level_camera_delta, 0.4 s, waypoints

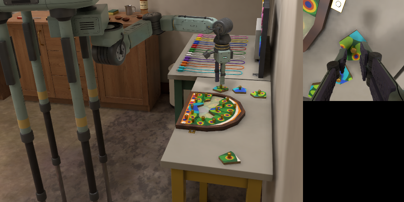R 287 651 1521, 0 100 0, -15 0 99, 24. Base. Camera 707, -2 44 90, 100 5 0

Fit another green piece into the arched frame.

R501524499500500500500 B500500500
